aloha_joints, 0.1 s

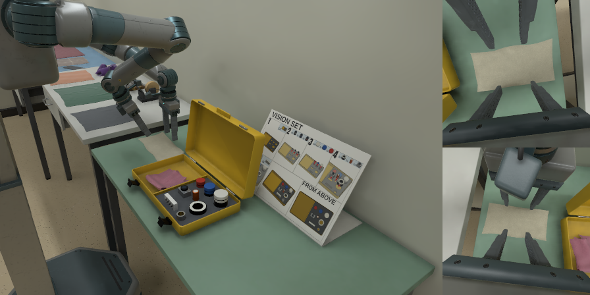R joints 82 -5 -131 113 -135 77 -37, 447 42 95, 42 -5 -91, -11 -99 0, 49. L joints 64 17 -98 86 66 -74 -111, 563 31 52, -1 0 -100, 10 99 0, 80. Torso joints 911. Base. Camera -88 -1262 743, 52 72 -47, 81 -58 1
[1.125, 0.289, -1.716, 1.500, 1.151, -1.285, -1.943, 0.63, 1.430, -0.088, -2.295, 1.979, -2.354, 1.337, -0.652, 0.38, 0.911, 0.000, 0.000, 0.000]

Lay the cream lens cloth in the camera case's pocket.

[1.101, 0.280, -1.726, 1.480, 1.123, -1.265, -1.931, 0.63, 1.430, -0.088, -2.295, 1.979, -2.354, 1.337, -0.652, 0.38, 0.911, 0.000, 0.000, 0.000]
